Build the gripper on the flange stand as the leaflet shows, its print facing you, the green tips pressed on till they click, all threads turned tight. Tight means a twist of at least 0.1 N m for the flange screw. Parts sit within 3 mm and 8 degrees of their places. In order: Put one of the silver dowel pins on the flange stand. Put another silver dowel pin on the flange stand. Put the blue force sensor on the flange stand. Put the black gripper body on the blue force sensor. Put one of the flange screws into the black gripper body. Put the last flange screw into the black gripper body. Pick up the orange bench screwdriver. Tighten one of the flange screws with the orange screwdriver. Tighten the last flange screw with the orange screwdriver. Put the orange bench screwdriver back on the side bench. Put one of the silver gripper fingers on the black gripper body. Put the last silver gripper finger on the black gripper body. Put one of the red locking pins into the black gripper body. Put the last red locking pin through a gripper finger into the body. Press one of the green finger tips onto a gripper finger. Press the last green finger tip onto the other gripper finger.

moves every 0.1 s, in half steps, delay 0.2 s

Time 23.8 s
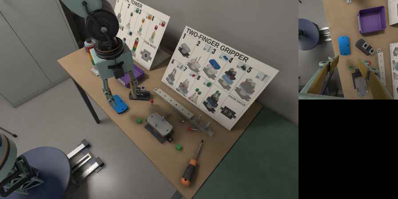C554 R475642359504600500590496544080e414456342

R478534517503486503500
R491522505
R500510500
hold
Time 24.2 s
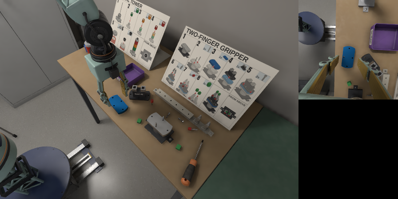C554 R463654368500600499577500564080e417462351

hold
hold
R498504499
R498510499
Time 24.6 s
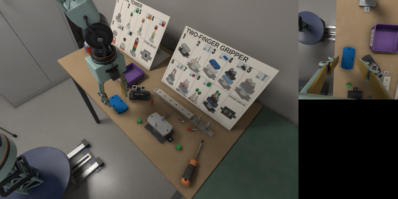C554 R463655368500600500576500565080e418463350

R500522500
R500530500
R499532502
R498528499
